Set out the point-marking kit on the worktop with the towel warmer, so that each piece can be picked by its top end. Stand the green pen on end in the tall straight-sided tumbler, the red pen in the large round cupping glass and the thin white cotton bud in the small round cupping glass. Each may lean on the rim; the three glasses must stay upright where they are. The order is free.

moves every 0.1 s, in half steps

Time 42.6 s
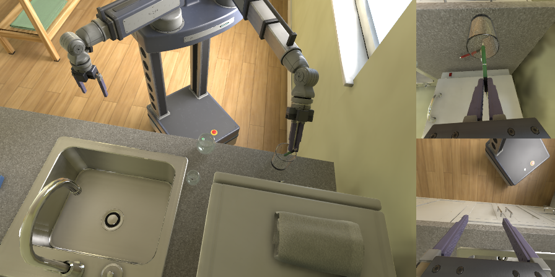C559 R398713433500600500598500482080e416649452 L587694360494570429600500491008e583649428

R502556500e500546498 L500552502e500546498
R502554500e498544498 L502548502e500544500
R502554502e498544500 L502548502e500544500
R502546500e498546500 L502540500e502546504
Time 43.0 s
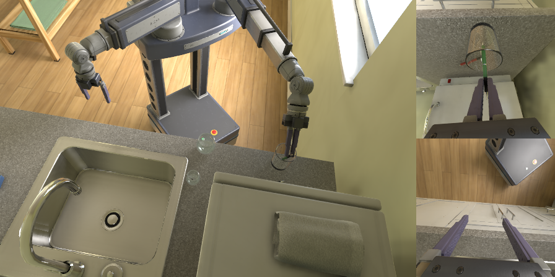C559 R399723433500600500598500482080e416659451 L587704360493569428600500491008e583659428

R500530500e498532498 L502526500e502532504
R500510500
hold
R502496502
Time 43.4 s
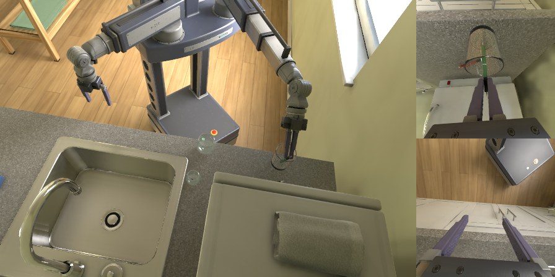C559 R398726433500600500598500482080e416663451 L587706360493568427600500491008e583663429

hold
hold
L500500500500500500522
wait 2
L502498502
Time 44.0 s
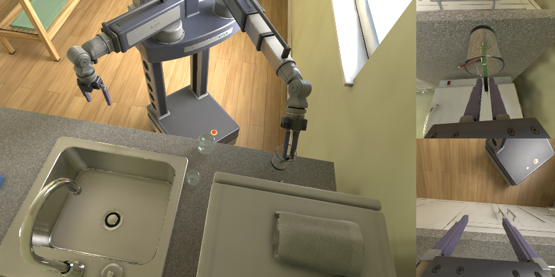C559 R399726433500600500598500482080e416663451 L587706360493569428600500491020e583663429

hold
hold
L502496504498500500500
L503488514492500501500
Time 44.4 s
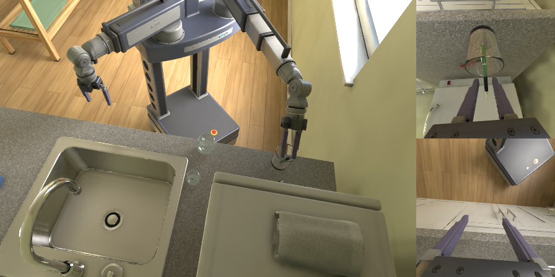C559 R399726433500600500598500482080e416663451 L587706360493568427600500491030e583663429

L499480526488502497500
L486476537485508488500
L469484529489516475500
L449500511499526456500
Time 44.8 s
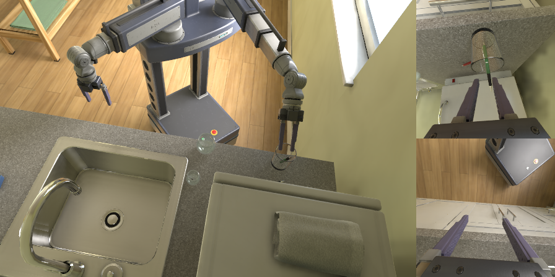C559 R399726433500600500598500482080e416663451 L584702366495562422598490485030e579663439

L443516488508534441500
L451522471513538435500
L467526464518536438500
L478530464524536440500
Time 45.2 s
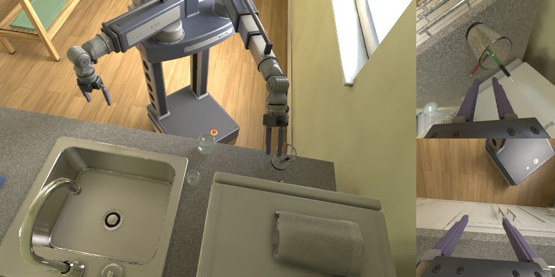C559 R398726433500600500598500482080e416663451 L574707361505569428578452459030e566663431

L485530466528536441500
L491528467532534441500
L497524470534534443500
L499520472538534446500
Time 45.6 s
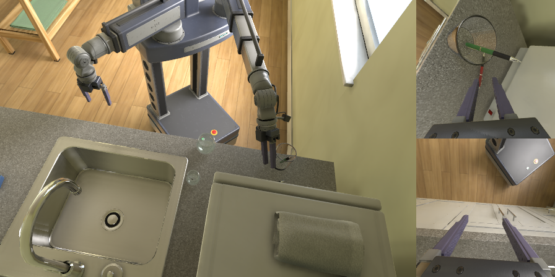C559 R398726433500600500598500482080e416663451 L571713354520579442539439431030e556663415

L499516474540534448500
L499510474541534450500
L500504476543534452500
L500500476547534455500
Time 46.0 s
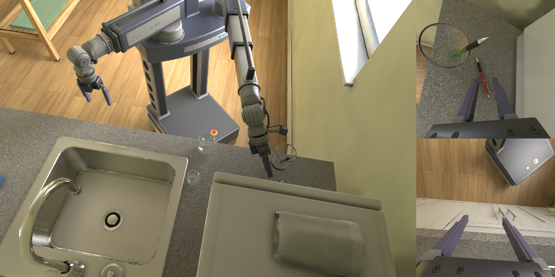C559 R398726433500600500598500482080e416663451 L571715348538583459498457410030e546663399

L500494478547532457500
L500490480542528464500
L499490486535522473500
L501490490528516481500
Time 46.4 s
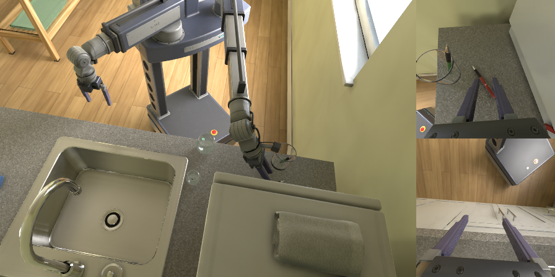C559 R398726433500600500598500482080e416663451 L570714344552581474473487405030e537663385

L501492494517510488500
L500494498507504495500
L502496502502502498500
hold
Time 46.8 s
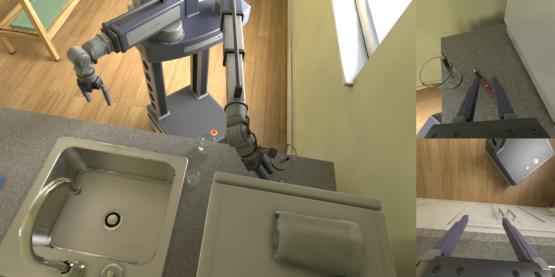C559 R398726433500600500598500482080e416663452 L570713343557579479466500406030e535663381

hold
R502502500 L502502500
R502514500e498516498 L502516500e500516500
R502532502e498532498 L502532500e502532500
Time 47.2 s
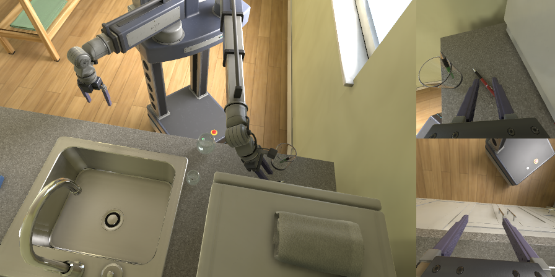C559 R399727433500600500598500482080e416665451 L570715343557579479466500406030e535665381

R502546502e498544500 L502546500e504544498
R502552502e498546500 L502552502e504546498
R502552500e498546498 L502552502e504546498
R502544500e498546498 L502544502e500546500
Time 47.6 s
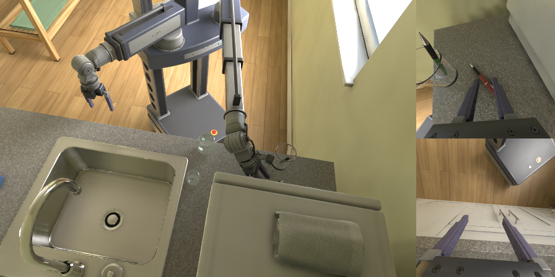C559 R399737433500600500598500482080e416674452 L570725343556580480466500406030e536674381

R502530500e498532498 L502528500e498532502
hold
hold
L502496502
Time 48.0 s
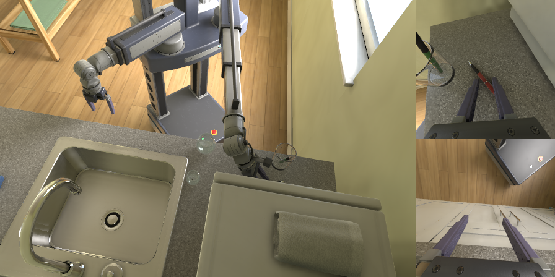C559 R399741433500600500598500482080e416679451 L570729343557580479466500406030e535679381

hold
hold
L502508500501500506500
L504516500505500513500
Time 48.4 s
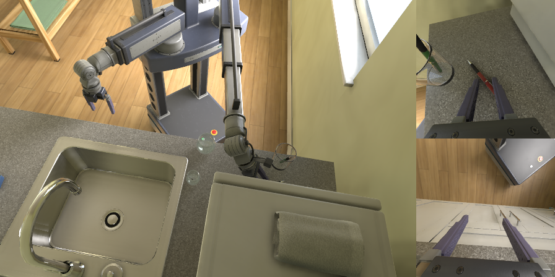C559 R399741433500600500598500482080e416679451 L570730343555581480466500406030e536679381

L504516500505500513500
L502510500503500510500
L500504500
hold
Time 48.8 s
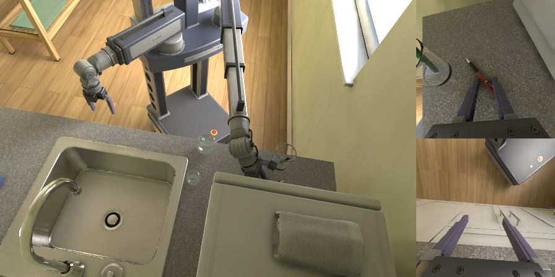C559 R399741433500600500598500482080e416679451 L570732343550585482466500406030e539679379

hold
L502498502500500500470
hold
hold
hold
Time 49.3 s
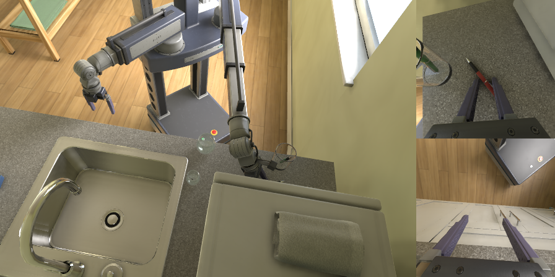C559 R399741433500600500598500482080e416679451 L570732343550585482466500406025e539679379

hold
hold
hold
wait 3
R502494502 L502496500
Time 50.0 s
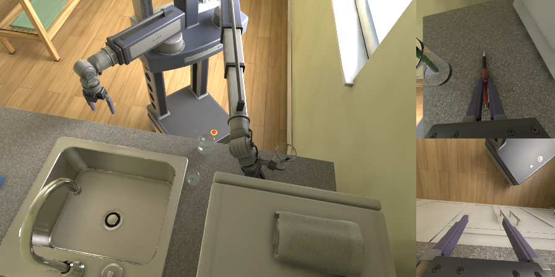C559 R399741433500600500598500482080e416679451 L570732343550585482466500406011e539679379

R502484502e498486500 L502486500e502486500
R500470500e498472498 L502472500e502472500
R500456500e498462498 L502456502e500462502
R502444502e498456498 L502444502e496456504
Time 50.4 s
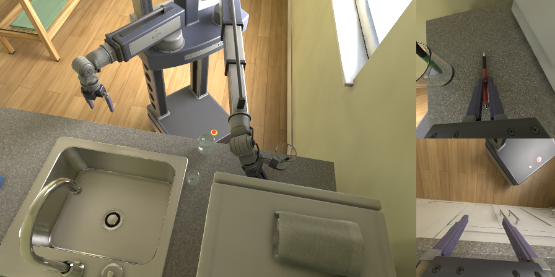C559 R398736433500600500598500482080e416674451 L570727343550585482466500406011e539674379

R502436502e500454500 L502438502e493454505
R502438502e498454500 L502440500e496454504
R502438500e498456498 L502444500e498456502
R502438500e498454498 L502444500e500454502
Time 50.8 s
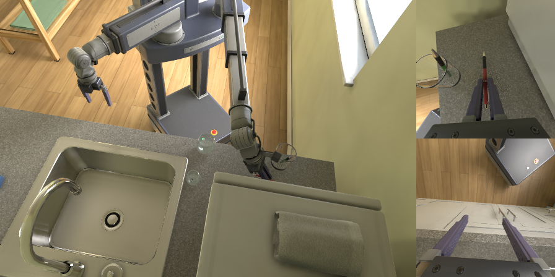C559 R398726433500600500598500482080e416663451 L570716343551584481466500406011e539663380

R502438500e498456498 L502446502e500456502
R502440502e498456500 L502448502e500456502
R502440502e498456500 L502446502e500456502
R502442502e498454500 L502448500e502454500
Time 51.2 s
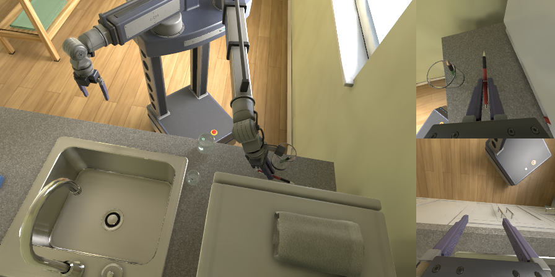C559 R398717433500600500598500482080e416653452 L570707343551584481466500406011e539653380

R502450500e498454498 L502454500e504454498
R502464500e498466498 L502468502e506466499
L502486502
hold
